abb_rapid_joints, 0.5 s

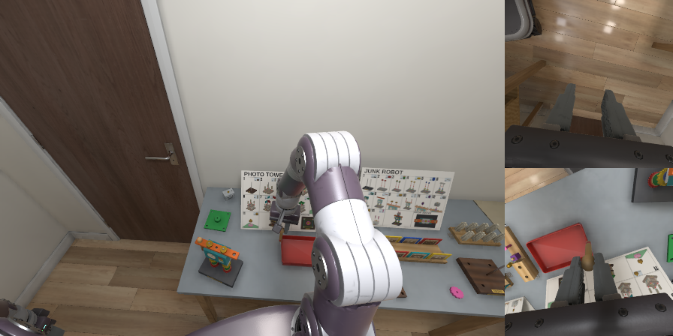R joints 11 15 38 102 -1 25 20, 389 -250 1047, 0 0 -100, 50 87 0, 18. L joints 52 62 24 66 0 28 -71, 338 549 880, -1 -1 -100, 32 95 -1, 38. Torso joints 858. Base. Head -17 43. Camera 22 -23 1739, 70 -22 -68, -29 -96 0
T_ROB_R: MoveAbsJ [10.6,15.0,38.3,102.2,-0.5,24.5,19.9], vmax, fine, tool0;
T_ROB_R: g_MoveTo 17.6;
T_ROB_L: MoveAbsJ [52.4,62.4,24.3,66.1,0.0,27.6,-71.2], vmax, fine, tool0;
T_ROB_L: g_MoveTo 37.8;
Set_torso [858.2];
Set_base [0.0,0.0,0.0];
Set_head [-17.1,43.2];

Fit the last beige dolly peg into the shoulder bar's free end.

T_ROB_R: MoveAbsJ [-9.7,12.0,35.4,102.9,0.8,29.7,39.0], vmax, fine, tool0;
T_ROB_R: g_MoveTo 9.6;
Set_base [0.0,-0.2,0.0];
